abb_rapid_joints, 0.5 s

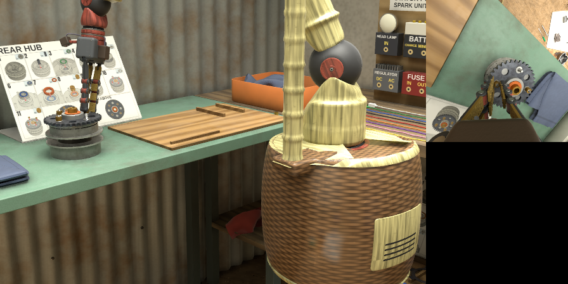R joints -36 24 18 80 16 55 165, 530 444 964, -9 21 -97, -66 72 22, 14. Torso joints 155. Base. Camera -975 1071 1306, 79 -55 -27, -57 -82 -1
MoveAbsJ [-36.2,24.4,18.4,79.7,16.1,55.3,165.0], vmax, fine, tool0;
g_MoveTo 14.2;
Set_torso [155.1];
Set_base [0.0,0.0,0.0];

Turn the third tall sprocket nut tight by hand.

MoveAbsJ [-36.2,24.4,18.5,79.8,16.1,55.3,165.0], vmax, fine, tool0;
g_MoveTo 29.4;
